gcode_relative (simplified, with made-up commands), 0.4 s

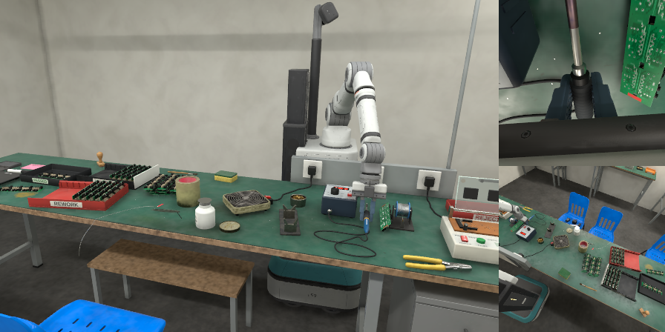R 180 -656 32, -1 -22 -98, 100 -7 1, 19. Base. Camera 54 -1851 569, -23 93 -30, 97 24 0

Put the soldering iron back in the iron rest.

G91 G1 X-0.6 Y-2.1 Z7.3 A0.0 B0.0 C0.0 S0.3
